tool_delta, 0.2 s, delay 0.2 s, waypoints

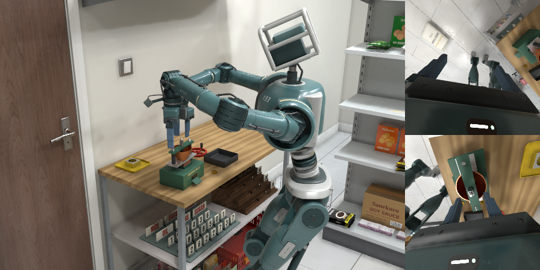R -95 674 1803, 0 100 1, -85 0 53, 50. L -101 550 1418, 0 100 0, 11 0 99, 110. Base. Camera 904, 0 35 93, 100 0 0

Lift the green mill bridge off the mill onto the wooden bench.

R504498502500500499500 L500500499 B500500500
